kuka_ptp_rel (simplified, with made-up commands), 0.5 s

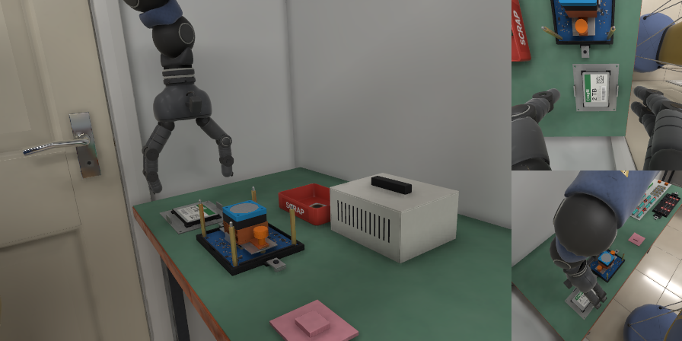R joints 130 -4 -105 112 -58 30 27, 499 249 96, 0 -1 -100, -100 -5 0, 127, tips 0 -76 177, 15 74 178, -15 74 178. Torso joints 513. Camera 363 -451 277, 35 90 -25, 92 -38 -8

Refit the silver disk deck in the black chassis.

PTP_REL {A1 -0.38, A2 -1.81, A3 -0.23, A4 -1.04, A5 0.36, A6 -0.28, A7 -2.86}
GRIP(127.7)
